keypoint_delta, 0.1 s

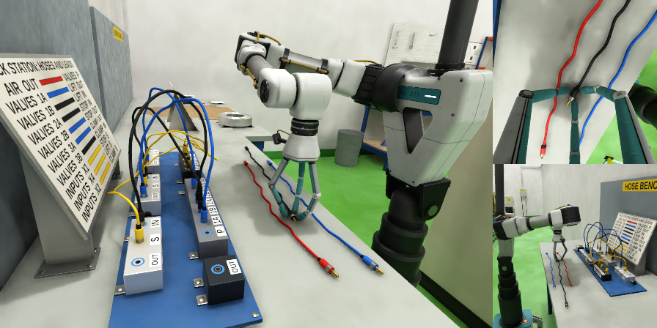R 137 339 588, 1 100 0, 99 -1 15, 28, tips 0 -20 200, 17 10 200, -18 10 200. Base. Camera 354, 2 35 94, 100 -6 0

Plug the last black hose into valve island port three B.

R500505500t500500500i500500500m501500500 B500500500
